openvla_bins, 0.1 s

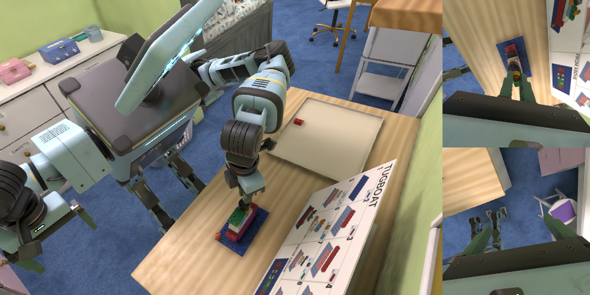R -334 209 540, 11 69 71, -66 59 -47, 110. L 63 125 657, 10 69 72, 42 62 -66, 14. Base. Camera 718, -11 -69 -71

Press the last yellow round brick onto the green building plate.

128 128 128 128 128 128 255 124 134 125 128 128 128 1 128 128 128
